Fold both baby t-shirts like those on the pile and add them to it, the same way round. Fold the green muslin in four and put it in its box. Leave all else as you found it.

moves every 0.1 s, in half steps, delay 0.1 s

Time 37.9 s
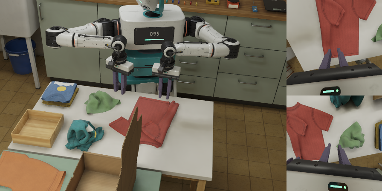C537 R478773621501600500416500554030e404707636 L533778623499600499403500526026e607715636

R485520425498518501500 L448506556e452500482
R491522435498514501500 L443510550
R499528442497510500500 L436520545
R504532445497510500500e516506484 L429528540
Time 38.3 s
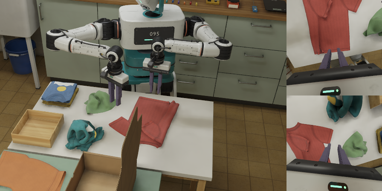C537 R474777604500600500424500565030e405710634 L521779636500600499403500526026e596715633

R506538457500508500500e517508483 L433536535
R506544466500508500500e514514486 L443542526
R505550481e508518491 L466546515
R502552493497502500500 L485546507
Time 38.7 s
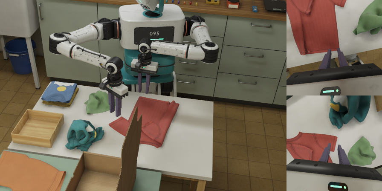C537 R475785595500600501428500570030e409712630 L507787643501600500403501526026e581719630

R501546502 L496540501
R501538502 L497534500
R499522498 L500520500
R500508500 L500506500
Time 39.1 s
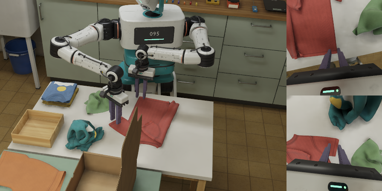C537 R475796594500600499429500570030e410717630 L505796644500600500403500526026e579724630

hold
hold
hold
R500504500 L500504500
R500508500 L500508500
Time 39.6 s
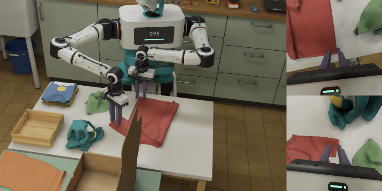C537 R475797594500600499429501570030e410717630 L505797644500600500403500526026e579724630

L500510500
R500504500 L500508500
R500504500
hold
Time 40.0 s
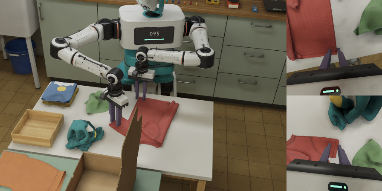C537 R475798594500600499429501570030e410717629 L505798644500600500403500526026e579725630

R500504500
R500506500500500500493 L502504499500500500493
hold
R500504500500500500493
L500504500500500500504
R500506500 L500504500
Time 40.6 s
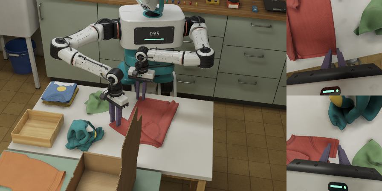C537 R475798594500600499429501570026e410718629 L505798644500600499403500526019e579725630

hold
R500506500500500500495 L500504500501500502497
R502506499 L502504499
R503504497503500500490 L504504499500500500490
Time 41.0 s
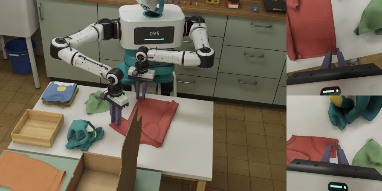C537 R475798594500600499429501570023e410718629 L505798644500600500403500526020e579725630

R502506496502500499490 L504506499
R503506497500500500496 L504506499500500500497
R503506497 L507504499
R505506496500500500497 L506506498
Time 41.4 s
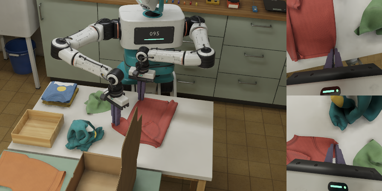C537 R476798593500600499429500571009e411718629 L506798644500600499403500526005e580725630

R503506495 L506506498
R502506496 L506506498500500500495
R505506496 L507506496
R505506496 L507506496
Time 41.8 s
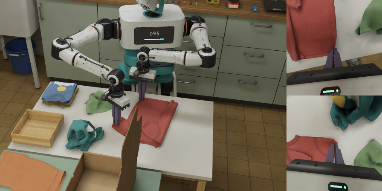C537 R476798592500600499429501571005e411718628 L507798644499600499403499526003e581725630

R505506496 L509506498
R502508496
hold
R502506499
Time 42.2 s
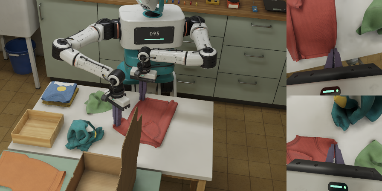C537 R477798592500600499429500571005e412718628 L508798644499600499403499526003e582725630

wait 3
R502500499501496502500 L506502498501500502500
R504494499501492504500 L506498498502500506500
R509484498499488506500 L506494498503502510500
R510474497498486507500 L506490498505502512500
